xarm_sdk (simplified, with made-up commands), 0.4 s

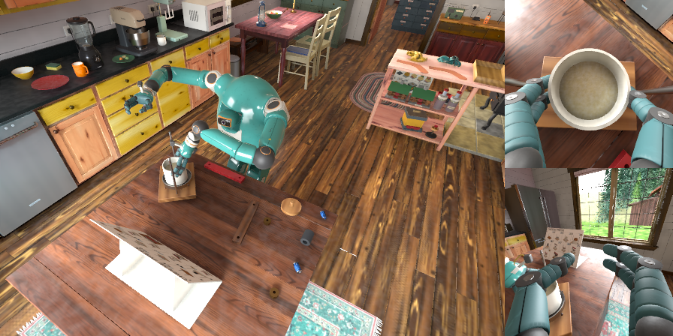R 541 -163 1238, 73 68 0, 68 -73 1, 40, tips 0 -29 146, 12 28 147, -12 28 147. L 513 63 1034, 48 -31 -82, -53 -85 1, 94, tips 0 57 146, 12 -54 147, -12 -54 147. Base. Camera 944 973 1898, -53 -51 -67, -71 70 3
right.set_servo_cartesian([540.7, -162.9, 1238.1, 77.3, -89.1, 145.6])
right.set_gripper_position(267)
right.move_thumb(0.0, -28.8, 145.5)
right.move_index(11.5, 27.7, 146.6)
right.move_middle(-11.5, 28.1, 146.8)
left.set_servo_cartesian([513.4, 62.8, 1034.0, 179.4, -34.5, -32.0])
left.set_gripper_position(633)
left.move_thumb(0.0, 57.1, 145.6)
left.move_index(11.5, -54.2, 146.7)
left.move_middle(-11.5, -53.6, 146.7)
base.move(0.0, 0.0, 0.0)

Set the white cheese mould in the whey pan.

right.set_servo_cartesian([540.4, -163.0, 1238.1, 75.9, -89.1, 147.0])
right.set_gripper_position(272)
right.move_thumb(0.0, -29.0, 145.5)
right.move_index(11.5, 27.6, 146.5)
right.move_middle(-11.5, 28.2, 146.8)
left.set_servo_cartesian([512.4, 63.2, 1030.8, 179.4, -34.6, -32.0])
left.set_gripper_position(534)
left.move_thumb(0.0, 16.1, 140.9)
left.move_index(11.5, -21.3, 143.6)
left.move_middle(-11.5, -21.7, 143.7)
base.move(0.1, -0.1, 0.0)
